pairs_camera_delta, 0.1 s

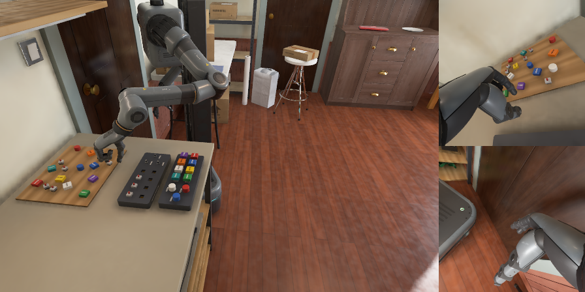R -402 -238 1886, 23 74 63, -90 40 -15, 96, tips 17 -13 122, 29 106 123, 6 107 125, -18 107 121. L -378 48 908, -4 82 57, 98 -9 19, 14, tips 17 -25 124, 25 -67 125, 6 -44 75, -13 -40 67. Base. Camera 1468, 1 -82 -58

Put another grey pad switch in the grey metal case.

R: position x=+0 y=+0 z=+0 | L: position x=-51 y=-9 z=+7 rotation rx=-0.1 ry=+0.6 rz=+0.6 grip=+1 thumb thumb_x=+0 thumb_y=+0 thumb_z=+0 index index_x=+0 index_y=+0 index_z=+0 middle middle_x=+0 middle_y=+0 middle_z=+0 ring ring_x=+0 ring_y=+0 ring_z=+0 | base forward=+0 left=+0 turn_left=+0.0
